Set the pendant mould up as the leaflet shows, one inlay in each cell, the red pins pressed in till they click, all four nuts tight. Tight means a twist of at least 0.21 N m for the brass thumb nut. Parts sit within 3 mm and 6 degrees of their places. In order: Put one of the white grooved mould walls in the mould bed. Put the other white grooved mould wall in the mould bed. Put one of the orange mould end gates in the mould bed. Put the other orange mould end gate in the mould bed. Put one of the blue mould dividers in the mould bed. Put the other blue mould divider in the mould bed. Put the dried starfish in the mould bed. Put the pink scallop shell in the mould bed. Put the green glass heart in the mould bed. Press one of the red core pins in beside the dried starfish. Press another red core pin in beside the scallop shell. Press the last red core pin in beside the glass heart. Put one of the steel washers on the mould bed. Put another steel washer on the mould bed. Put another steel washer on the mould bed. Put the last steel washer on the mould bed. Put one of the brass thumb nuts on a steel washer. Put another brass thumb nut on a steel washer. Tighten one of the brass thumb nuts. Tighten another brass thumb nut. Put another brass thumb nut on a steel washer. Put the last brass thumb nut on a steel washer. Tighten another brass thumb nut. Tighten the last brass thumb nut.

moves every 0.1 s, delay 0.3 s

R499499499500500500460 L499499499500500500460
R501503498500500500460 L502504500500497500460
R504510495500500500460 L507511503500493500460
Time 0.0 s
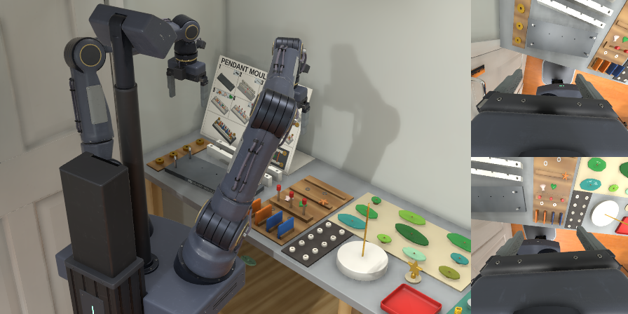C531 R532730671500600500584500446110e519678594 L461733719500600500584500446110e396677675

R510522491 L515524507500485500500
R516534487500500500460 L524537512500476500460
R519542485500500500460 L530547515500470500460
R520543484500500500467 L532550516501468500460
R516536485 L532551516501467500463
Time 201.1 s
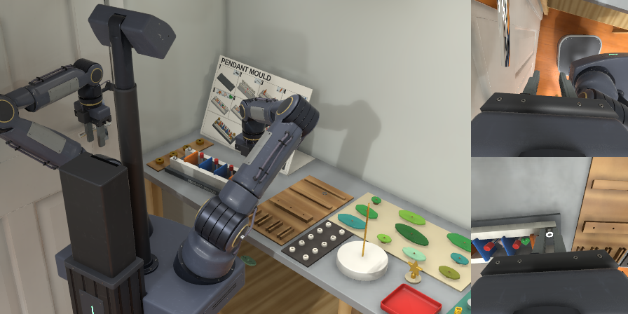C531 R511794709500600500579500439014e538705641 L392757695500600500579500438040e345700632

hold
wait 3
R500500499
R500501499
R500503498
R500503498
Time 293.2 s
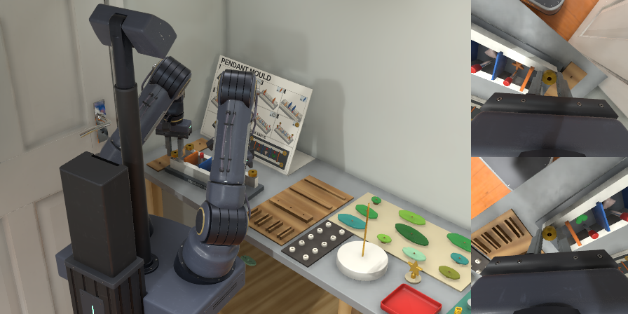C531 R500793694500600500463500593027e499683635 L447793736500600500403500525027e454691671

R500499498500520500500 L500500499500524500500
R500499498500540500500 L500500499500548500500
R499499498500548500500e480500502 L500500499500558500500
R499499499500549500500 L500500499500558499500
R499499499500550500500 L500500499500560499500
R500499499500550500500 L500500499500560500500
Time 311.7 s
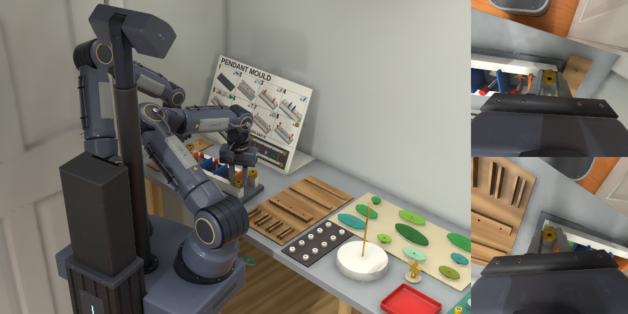C531 R500794694500600500403500523027e439715649 L447794736500600500418500557027e397688698

R500499498500501500508 L500500499500501500508
hold
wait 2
R501500499
R501500499
hold
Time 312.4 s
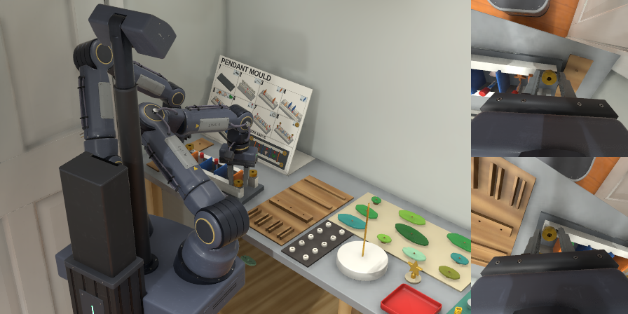C531 R500794694500600500403500524035e439715649 L447795736500600500418500558037e397688698

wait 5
L501499498
hold
hold
hold
R500494499 L500494499
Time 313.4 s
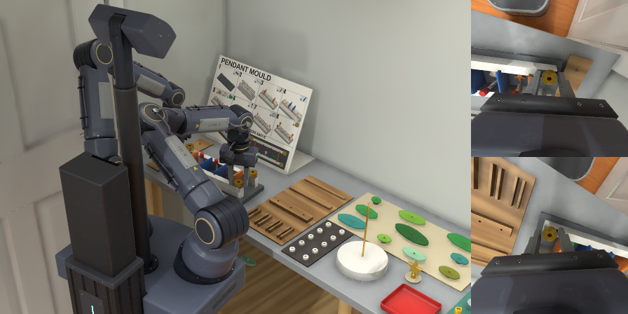C531 R500794694500600500403500524035e439715649 L447794736500600500418500558035e397688698

R500486499500499500500 L500488498
R500477497500493500500 L500479498500498500500
R500471494500485500525 L499473498500495500525
R500469489500470500500e504477482 L496470498500486500500
R499471485500458500500e507473478 L493471497500477500500
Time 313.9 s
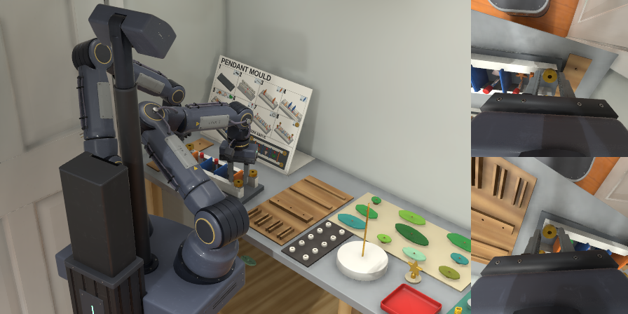C531 R500789694500600500402500520035e440712647 L447790736500600500418500557035e396687696

R499472483500451500500e510469473 L490473496500466500500
R499472483500448500500e513467470 L488474495500457500500
R499473482500448500500e516468469 L486476494500453500500
R499474482500448500500e518470467 L486477494500452501500
R499474483500449500500 L485478493500450501500
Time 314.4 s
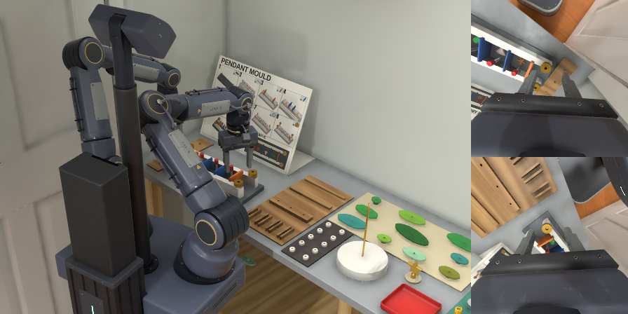C531 R500773687500600500415500447060e444697634 L442775734500600500401500510060e392682686

R499476485500454500500 L486478494500451500500
R499481488500465500500 L486478494500453500500
R499488492500477500500 L487480495500457500500
R500495496499489500500 L491486496500468500500
R500498498 L494491497500479500500
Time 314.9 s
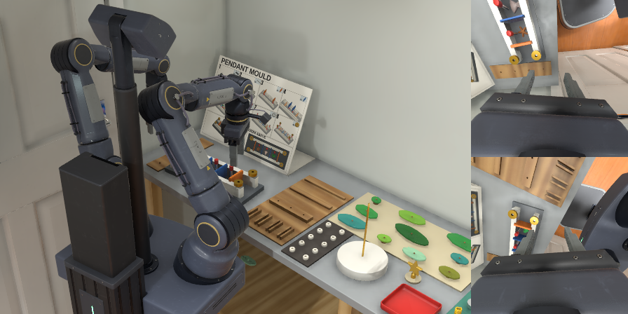C531 R499760679500600501484501401060e455683617 L435763732500600500430500429060e387679676

L497495498499491500500
L499497498500497500500
hold
hold
hold
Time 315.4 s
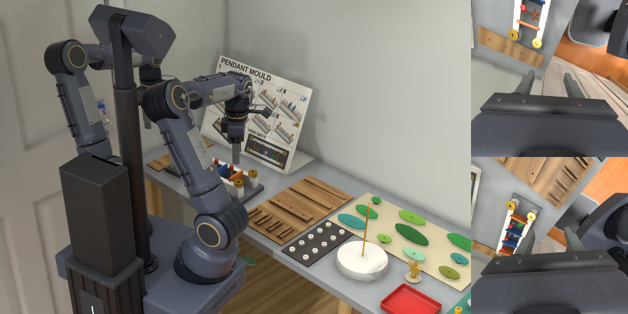C531 R499759679500600500494500400060e457682615 L432759731500600500458500409060e385678672

hold
hold
hold
hold
hold
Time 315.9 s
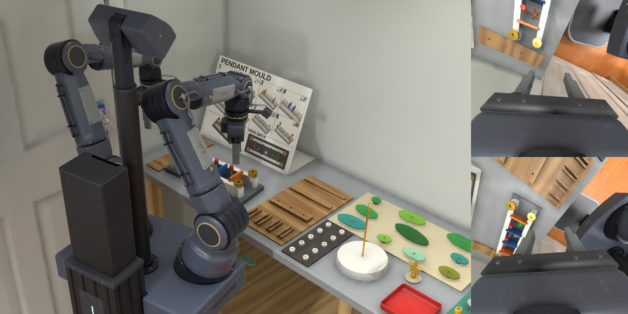C531 R499759679500600500493500400060e457682615 L432759731500600500457500409060e385678672

hold
hold
hold
hold
hold
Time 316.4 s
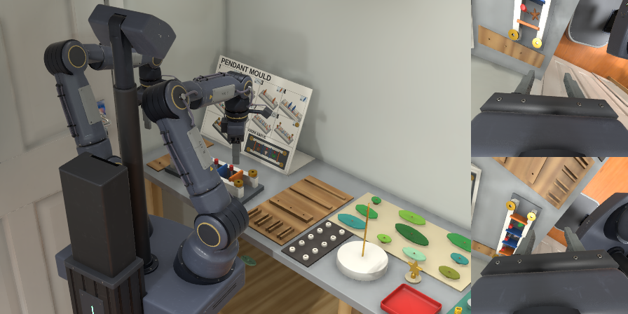C531 R499759679500600500493500400060e457682615 L432759731500600500457500410060e385678672

done
